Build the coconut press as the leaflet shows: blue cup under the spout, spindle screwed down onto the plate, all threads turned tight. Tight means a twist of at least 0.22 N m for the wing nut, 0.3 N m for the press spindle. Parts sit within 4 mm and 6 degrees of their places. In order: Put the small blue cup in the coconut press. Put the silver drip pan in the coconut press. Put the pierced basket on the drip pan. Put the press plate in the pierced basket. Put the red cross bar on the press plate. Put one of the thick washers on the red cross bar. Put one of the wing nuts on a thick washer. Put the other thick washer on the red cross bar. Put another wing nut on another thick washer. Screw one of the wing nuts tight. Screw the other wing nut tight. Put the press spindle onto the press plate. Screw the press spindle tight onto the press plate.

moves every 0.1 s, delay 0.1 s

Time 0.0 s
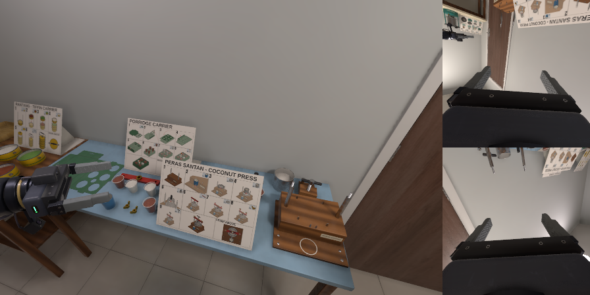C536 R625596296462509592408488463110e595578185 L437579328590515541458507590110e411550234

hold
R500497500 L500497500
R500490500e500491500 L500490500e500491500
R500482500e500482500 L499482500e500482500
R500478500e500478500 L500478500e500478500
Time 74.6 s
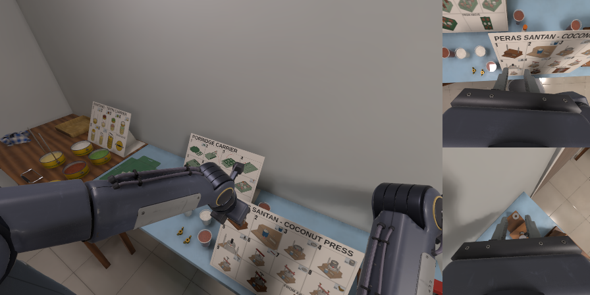C536 R687665335541590515533500406038e594579308 L510625334523592531580500440034e445536268

R497537502500499500500 L468536516500498503500
R497533502 L462543519499498503500
R498521501 L459545520497497504500
R498510500 L457547521496497504500
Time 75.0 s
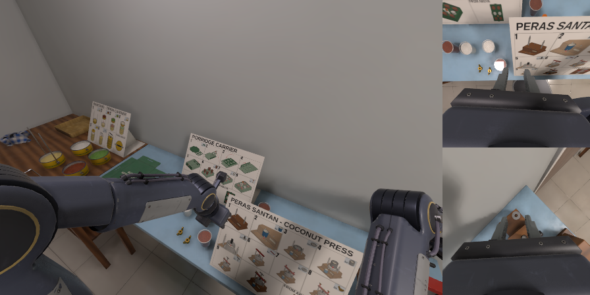C536 R687679335541590515534500406038e596586310 L496642342518594530582503442034e447537273

L458546521495497504500
L457548522494497505500
L458548522492498505500
L459546521491498505500
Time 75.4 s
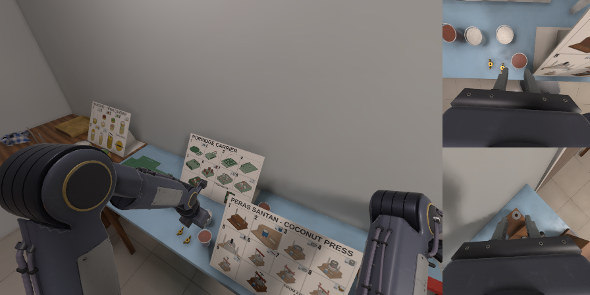C536 R687681335541590515534500406038e597587310 L478663351510597522584503445034e451543291

L458546520490498505500
L461543519489498504500
L467536516490498504500
L476526512493498503500
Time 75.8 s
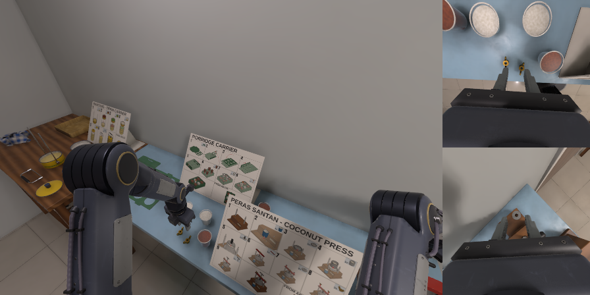C536 R687680335541590515534500406038e597587310 L463680359504600508585501447034e449557311

L484517507496499502500
L492508503
hold
hold
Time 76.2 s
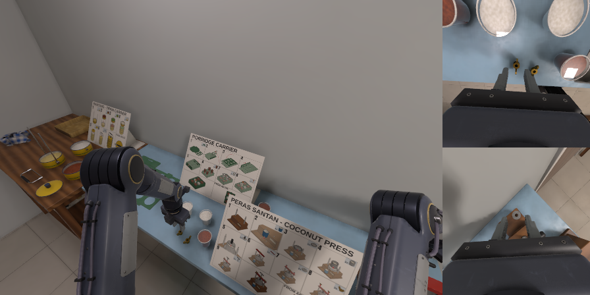C536 R687680335541590515534500406038e597587310 L456689363501600500586499448034e448565319

hold
R502505501500500499500 L499506500500500501500
R505510501 L500514500
R507515502 L500519499
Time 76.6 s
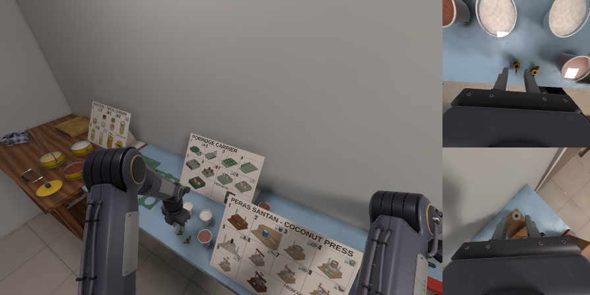C536 R688682336542590515534500406038e598588310 L456691363500600500586500449034e448566320

R507515502 L500519499
R506513501 L499518499
R504509501 L499514499
R501504500
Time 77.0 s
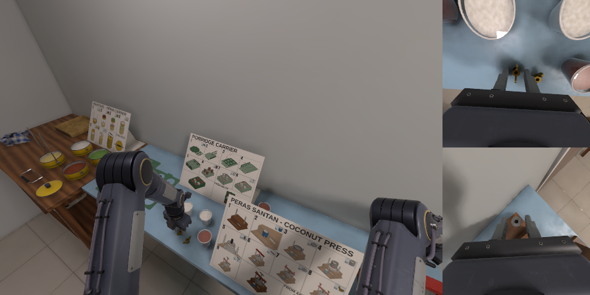C536 R691688336542590515534500406038e601595310 L456699363500600500586500449034e449571324

hold
L499499499
R499498499500500500477 L499500499500500500474
hold
hold
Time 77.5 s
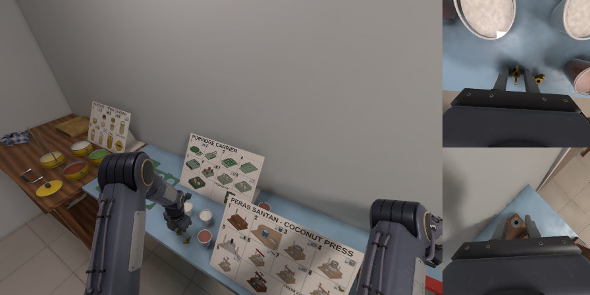C536 R691689337542590515534500406038e602596310 L456700363500600500586500449034e449572325

hold
hold
hold
hold
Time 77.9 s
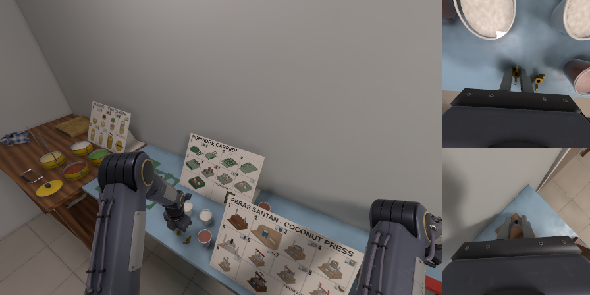C536 R691689337542590515534500406022e602596310 L456700363500600500586500449017e449573325

hold
R500490500 L499491499
R500480499e496493501 L498482500
R499471498e492486500 L492477501500499500500
R497468496e492481497 L482476503
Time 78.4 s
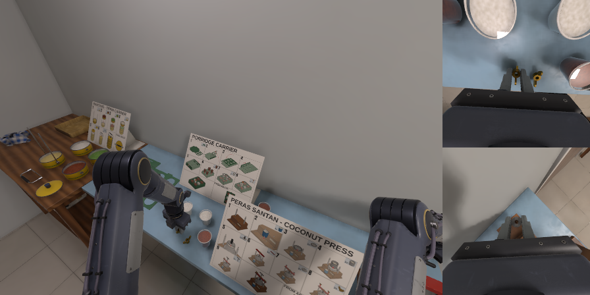C536 R691684337541590515534500406022e600594310 L455695363500600500586501449017e449570323

R495464486e491473493 L469470506500498500500
R491462475e490465488 L458465509500497500500
R488459464e488457481 L450462511500496500500
R486458456e487455476 L448462512500496500500
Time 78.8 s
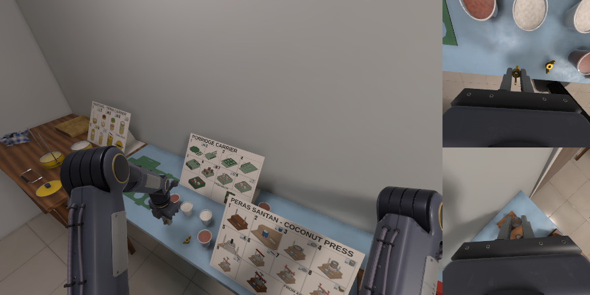C536 R689669329542590515534500406022e597582307 L441681367500600500588500452017e441563317

R485458452e486456472 L450464512500497500500
R485460451e485459469 L457469509500498500500
R484461450e484462466 L468478507500498500500
R484462450e483465465 L480486504
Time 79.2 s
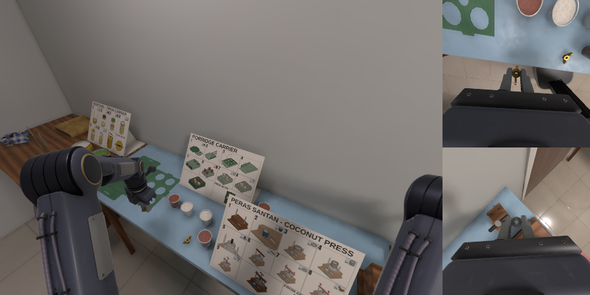C536 R682651309542590515534500406022e591562294 L421667371500600500590500456017e431560311

R485464449e483468463 L490493502
R485467450500500500500e483472462
R487478457
R490488466
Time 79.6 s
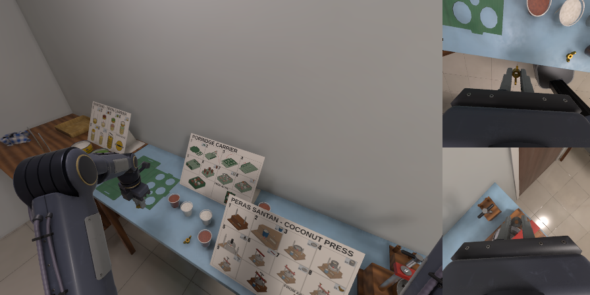C536 R677638291542589515534500406022e584547278 L418665373500600500590500456017e429560310

R494499478
R497507489
L500499499
R500502498
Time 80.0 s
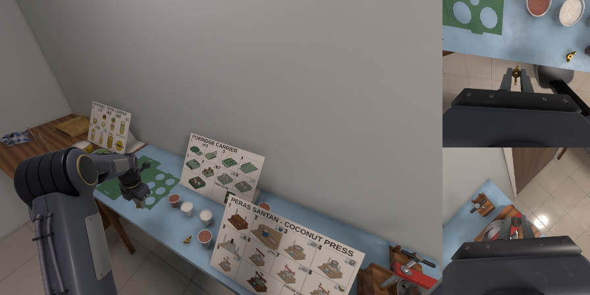C536 R674637281542590515534500406022e582544270 L418665373500600500590500456017e429560310

hold
hold
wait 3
R501500499
hold
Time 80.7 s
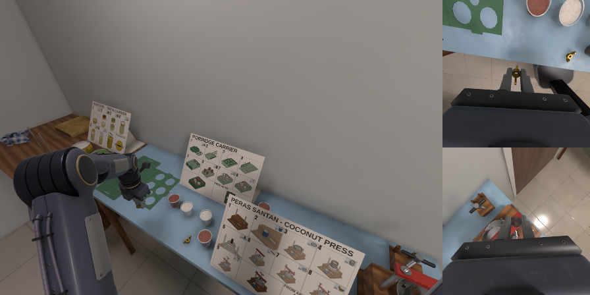C536 R674637281542590515534500406022e582544270 L418665373500600500590500456017e429560310

hold
hold
R499504499
R498509499
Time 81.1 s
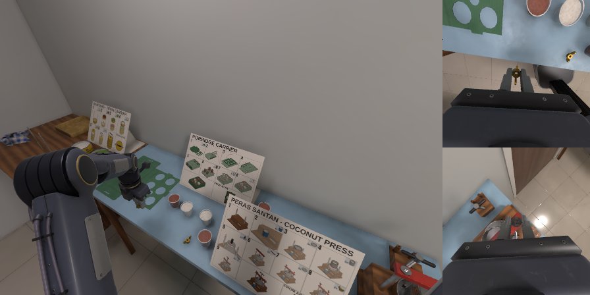C536 R674638281542590515534500406022e583544270 L418665373500600500590500456017e429560310

R498511499
R499511499
R499510499
R500508499
